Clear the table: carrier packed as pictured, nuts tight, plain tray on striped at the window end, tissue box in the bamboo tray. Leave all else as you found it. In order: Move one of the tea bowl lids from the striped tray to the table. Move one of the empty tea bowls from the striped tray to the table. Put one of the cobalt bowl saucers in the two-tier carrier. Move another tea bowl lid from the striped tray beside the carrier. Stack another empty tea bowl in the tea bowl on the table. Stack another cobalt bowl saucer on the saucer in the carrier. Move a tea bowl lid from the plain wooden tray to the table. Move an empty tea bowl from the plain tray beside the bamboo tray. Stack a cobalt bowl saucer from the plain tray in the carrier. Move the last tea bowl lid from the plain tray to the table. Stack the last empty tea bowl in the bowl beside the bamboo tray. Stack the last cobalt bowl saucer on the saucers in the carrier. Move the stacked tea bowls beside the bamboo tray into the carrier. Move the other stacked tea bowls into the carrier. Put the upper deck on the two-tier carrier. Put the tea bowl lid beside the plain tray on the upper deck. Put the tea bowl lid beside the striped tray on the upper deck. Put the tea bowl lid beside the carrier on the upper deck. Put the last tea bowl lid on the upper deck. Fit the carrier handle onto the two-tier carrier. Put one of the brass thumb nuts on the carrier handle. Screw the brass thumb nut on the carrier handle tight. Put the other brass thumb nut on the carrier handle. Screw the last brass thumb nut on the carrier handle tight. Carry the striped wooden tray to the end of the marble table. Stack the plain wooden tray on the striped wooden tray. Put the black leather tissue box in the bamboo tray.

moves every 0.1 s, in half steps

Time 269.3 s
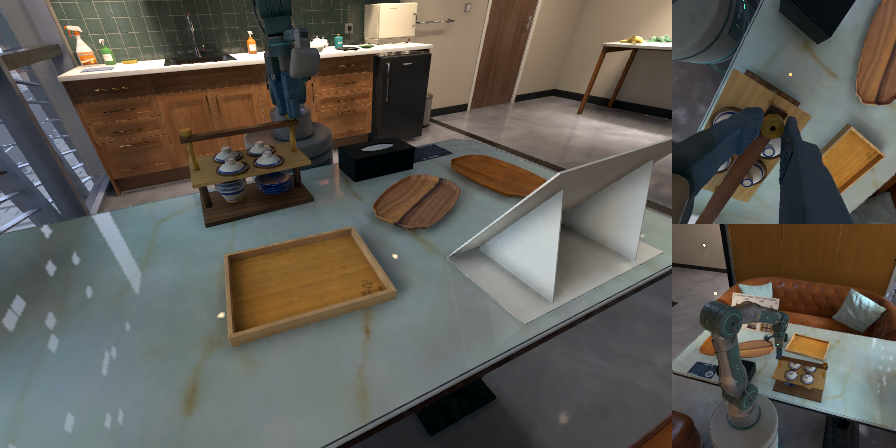C534 R470552458506599491556490418026e456445548

R485500497500610500500
R485500502500610500500
R484500504498610501500
R485500506500610500500
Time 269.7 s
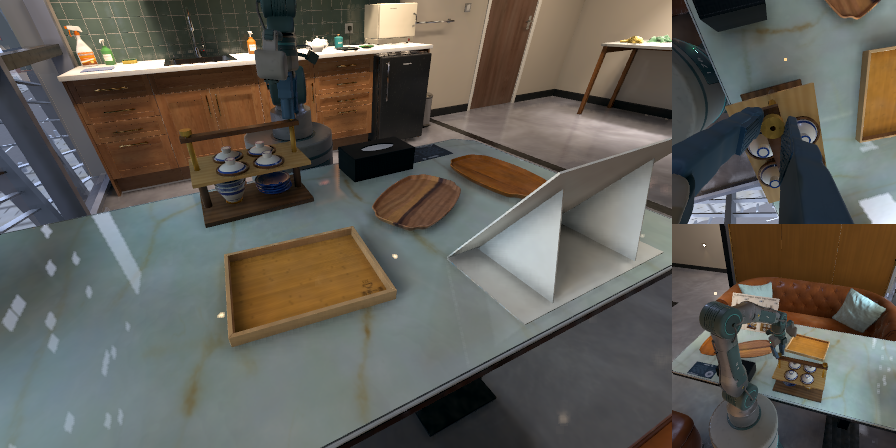C534 R467552457498599490478489403026e455445548

R487500509500610500500
R488500511501610502500
R491502512501602502500
R494500510500564500500
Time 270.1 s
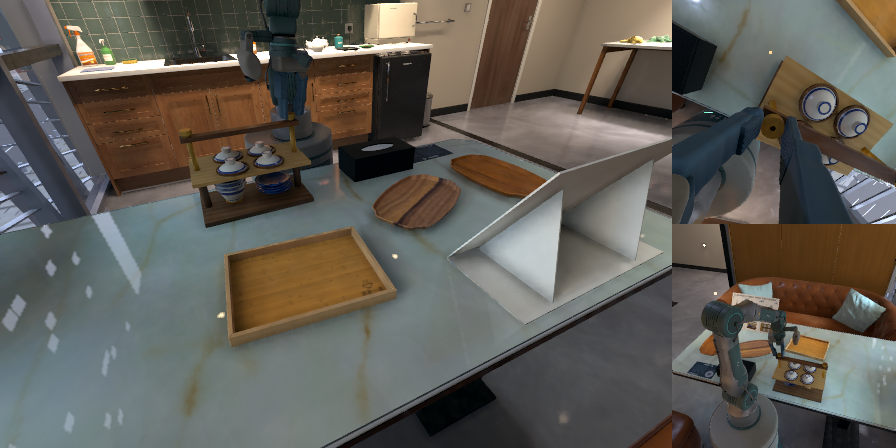C534 R465552459491599494415489448026e456445546

R497500506500524500500
hold
hold
R499500503500500500511
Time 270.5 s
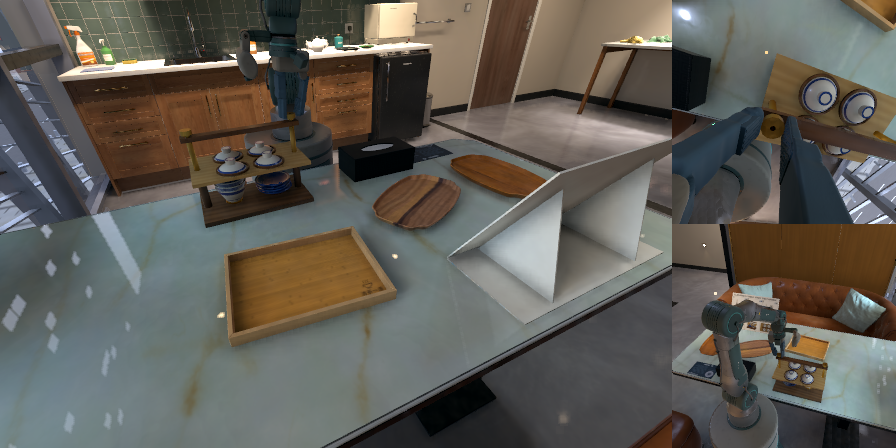C534 R465552459491599495410490457026e456445546

hold
hold
R499500503
R499498503500492500500
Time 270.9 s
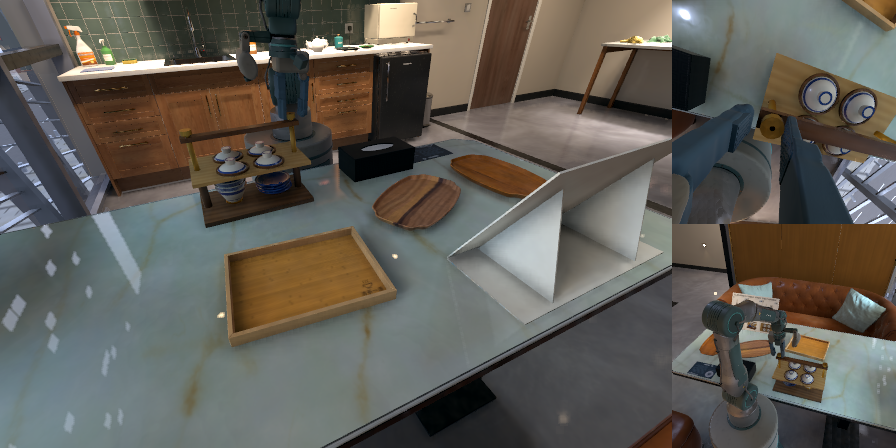C534 R464553459491599495410490457037e456445546

R500496496500452500500
R503494489501410502500
R508496489500392500500
R511498491500388500500
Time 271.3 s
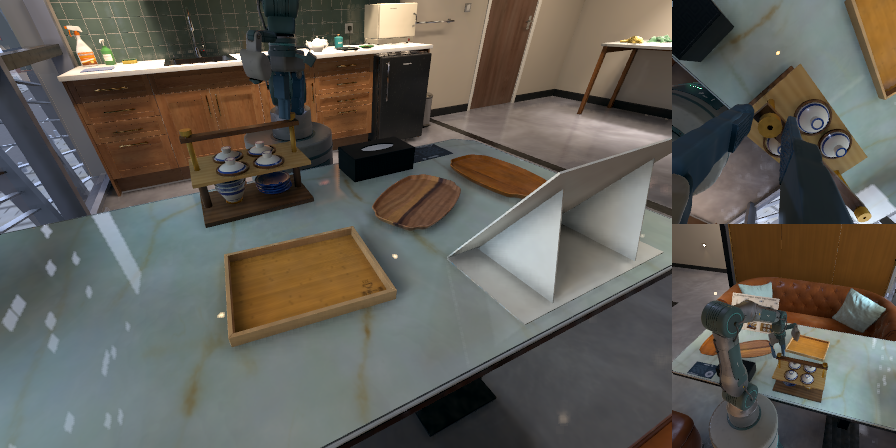C534 R466552457495599491455490411037e456445546

R514498497500388500500
R516496500499388498500
R516498505499388498500
R516498507499388498500
